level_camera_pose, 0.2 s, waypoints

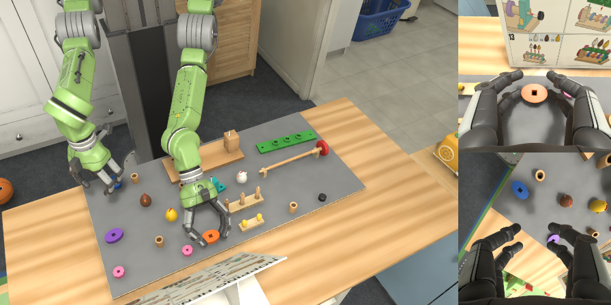R -312 740 546, 0 100 0, 93 0 -37, 44, tips 18 -30 146, 18 30 146, -18 29 147, -18 -29 147. L -27 826 444, 32 70 -64, -90 1 -43, 37, tips 18 27 147, 18 -26 146, -18 -29 147, -18 29 147. Base. Camera 869, 2 75 66, 100 -2 0
R422685387500600500593500463044t500500500i500500500m500500500r500500500 L493706361532570436410501457037t500500500i500500500m500500500r500500500 B500500500

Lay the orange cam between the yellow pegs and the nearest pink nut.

R422685387500600500593500463043 Lm500525492r500477493
